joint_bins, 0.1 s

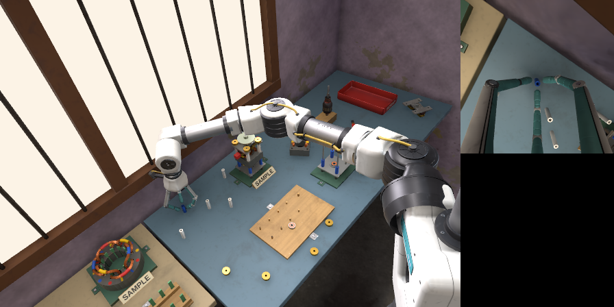R joints 90 38 -93 55 -97 79 -40, 732 -309 43, 13 -9 -99, -54 -84 0, 28, tips 0 -20 199, 18 10 200, -17 10 200. Torso joints 311. Base. Camera 254 385 1004, 25 -69 -68, -97 -20 -15

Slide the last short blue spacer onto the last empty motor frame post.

128 128 128 128 128 128 128 41 128 128 128 128 128 128 128 128 128 128 128 128 128
